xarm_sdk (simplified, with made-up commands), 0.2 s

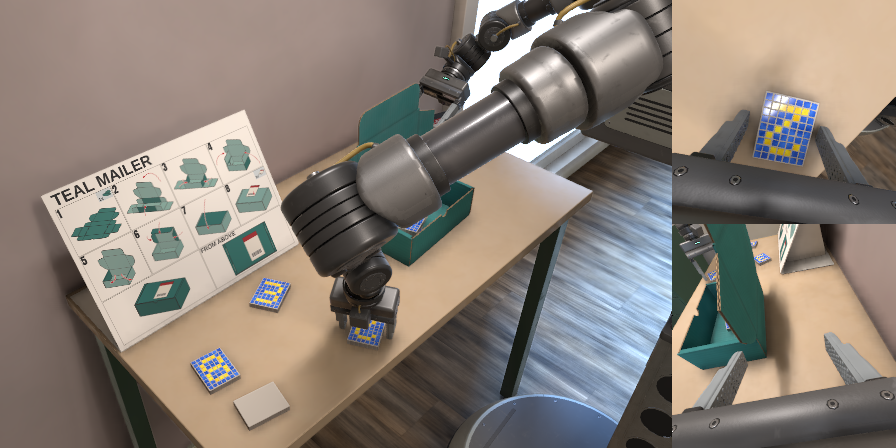R 596 -166 139, 4 87 -50, 100 -2 4, 89. L 356 344 16, 11 -24 -96, -91 -41 0, 77. Camera -104 973 875, 51 -60 -62, -76 -65 0
right.set_servo_cartesian([596.1, -166.4, 139.0, 175.6, -60.0, 92.7])
right.set_gripper_position(689)
left.set_servo_cartesian([356.2, 343.5, 15.5, -179.9, -15.3, -65.6])
left.set_gripper_position(592)

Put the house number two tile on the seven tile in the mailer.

right.set_servo_cartesian([595.8, -166.4, 139.0, 175.7, -60.0, 92.6])
left.set_servo_cartesian([354.8, 343.8, 16.3, -179.8, -15.3, -65.6])
